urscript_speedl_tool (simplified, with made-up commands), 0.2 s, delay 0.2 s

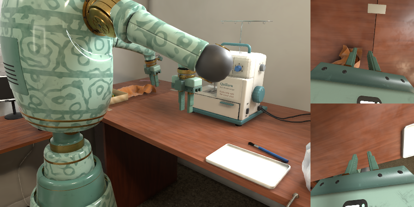R 117 312 909, 2 100 -1, 65 -2 -76, 30. L 0 360 1501, 18 98 12, 57 0 -82, 32. Base. Camera 416, 0 31 95, 100 0 0

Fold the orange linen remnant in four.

right: speedl(in_tool([0.000, 0.000, 0.000, 0.00, 0.00, 0.00]), a=5)
right: rq_move(186)
left: speedl(in_tool([-0.013, 0.002, 0.070, 0.02, -0.05, -0.01]), a=5)
left: rq_move(181)
set_base([0.000, 0.000, 0.00])
